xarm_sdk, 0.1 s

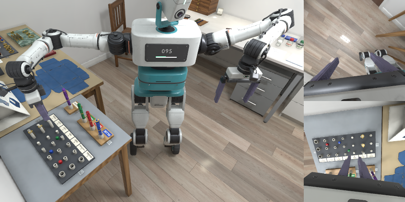R 338 -567 155, 0 1 -100, -86 -50 -1, 29. L 327 295 242, 0 0 -100, 0 -100 0, 128. Base. Camera 919 -120 831, -70 6 -71, 4 100 4
right.set_servo_cartesian([338.2, -567.4, 155.1, -179.6, 0.5, -59.8])
right.set_gripper_position(192)
left.set_servo_cartesian([327.4, 294.8, 241.7, 179.9, -0.1, 0.1])
left.set_gripper_position(850)
base.move(0.0, 0.0, 0.0)

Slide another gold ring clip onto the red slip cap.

right.set_servo_cartesian([332.2, -610.4, 123.1, -179.6, 0.0, -59.9])
base.move(-0.2, -0.1, 0.0)
